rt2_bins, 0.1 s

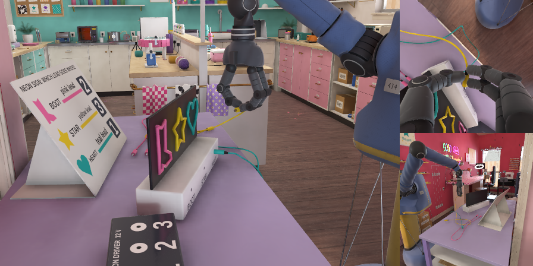R 661 -116 155, -2 0 -100, -39 92 1, 2, tips 0 -14 159, 15 9 160, -15 12 160. Base. Camera 1203 697 391, -43 -85 -30, -89 46 -1

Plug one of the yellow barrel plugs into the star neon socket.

0 134 138 123 127 129 103 255 128 128 128 128 128 128 128 128 128 128 128 128
